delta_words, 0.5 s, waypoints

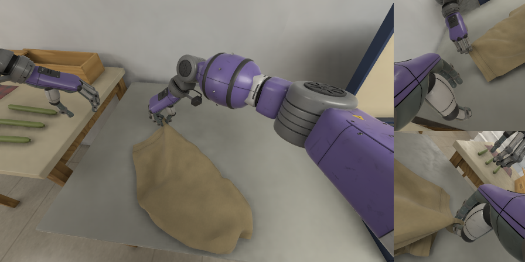R -113 424 397, -2 99 11, -99 0 -14, 1, tips 16 42 122, 21 58 124, 4 59 124, -13 56 122. L -345 334 363, 0 100 0, -90 0 -43, 50, tips 15 -14 124, 21 -79 125, 4 -79 125, -13 -79 122. Base. Head 0 50. Camera 516, 0 77 64, 100 0 0

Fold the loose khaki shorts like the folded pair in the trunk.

R left 20 up 27 near 7 tipaway 0 close 1t500505498i500496499m500498499r500501500 L right 0 close 1t500499500i500500500m500501500r500500500 E500500
